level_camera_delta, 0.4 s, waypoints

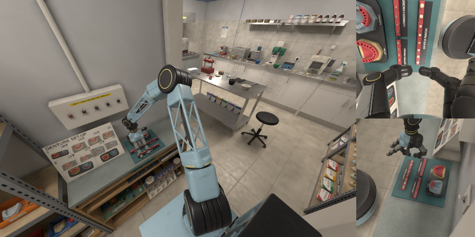R -325 801 620, 0 100 0, 62 0 -78, 13, tips 0 -19 157, 30 125 157, 0 17 160, -30 125 157. Camera 914, 0 64 77, 100 0 0

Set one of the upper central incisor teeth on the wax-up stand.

R480540530501499500492t500503499i500498501m500496499r500498501
